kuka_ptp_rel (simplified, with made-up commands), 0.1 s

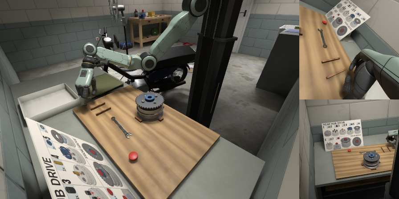R joints 7 38 74 33 -94 -56, 735 47 80, 0 1 -100, 53 85 1, 11, tips 22 35 129, 24 77 131, 8 53 90, -13 49 79. Torso joints 594. Base. Camera 668 815 534, -29 -77 -56, -93 36 -2

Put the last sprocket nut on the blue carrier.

PTP_REL {A1 0.65, A2 2.33, A3 -5.50, A4 0.56, A5 1.26, A6 -3.53}
GRIP(10.2)
